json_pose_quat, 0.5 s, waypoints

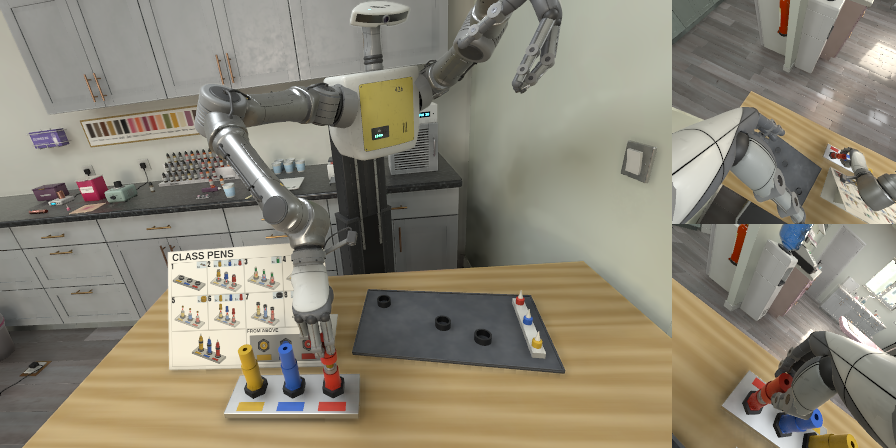R 640 -546 139, 0 0 -100, 87 -49 0, 19, tips 16 32 134, 26 68 135, 7 67 135, -11 47 60. L 694 -204 586, -42 -54 -73, -79 -17 59, 104, tips 9 10 133, 25 -112 135, 6 -113 135, -11 -113 131. Base. Camera 1109 -708 593, -83 38 -40, 46 88 -12
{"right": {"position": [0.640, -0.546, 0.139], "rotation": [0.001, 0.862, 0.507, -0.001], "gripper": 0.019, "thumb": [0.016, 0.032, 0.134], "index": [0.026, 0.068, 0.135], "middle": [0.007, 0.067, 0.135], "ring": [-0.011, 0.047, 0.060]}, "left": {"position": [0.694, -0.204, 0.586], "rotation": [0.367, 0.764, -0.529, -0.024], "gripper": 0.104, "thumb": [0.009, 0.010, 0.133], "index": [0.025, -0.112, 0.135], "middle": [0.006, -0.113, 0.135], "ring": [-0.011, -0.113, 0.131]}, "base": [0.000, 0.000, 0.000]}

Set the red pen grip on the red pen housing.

{"right": {"position": [0.646, -0.549, 0.127], "rotation": [-0.042, 0.861, 0.506, -0.025], "gripper": 0.005, "thumb": [0.017, 0.052, 0.128], "index": [0.024, 0.059, 0.132], "middle": [0.006, 0.056, 0.130], "ring": [-0.011, 0.046, 0.061]}}
